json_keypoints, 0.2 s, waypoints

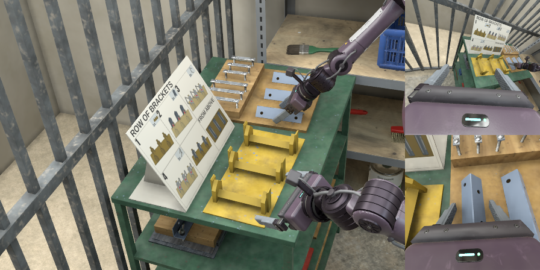R 477 -440 28, 66 -10 -74, -15 -99 0, 78. L 408 282 340, 66 -55 -51, -46 -83 30, 110. Base. Camera 305 1174 1238, 21 -75 -62, -98 -20 -9
{"right": {"points": [397.5, -427.8, 116.8, 484.3, -391.7, 27.6, 469.8, -488.5, 27.9]}, "left": {"points": [329.0, 348.4, 401.1, 378.5, 228.2, 359.7, 438.1, 336.7, 320.1]}, "base": [0.0, 0.0, 0.000]}

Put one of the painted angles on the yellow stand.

{"right": {"points": [397.6, -427.6, 116.1, 481.4, -411.2, 26.9, 472.8, -468.6, 27.1]}, "left": {"points": [329.5, 348.1, 401.3, 379.0, 227.9, 359.8, 438.6, 336.4, 320.1]}}
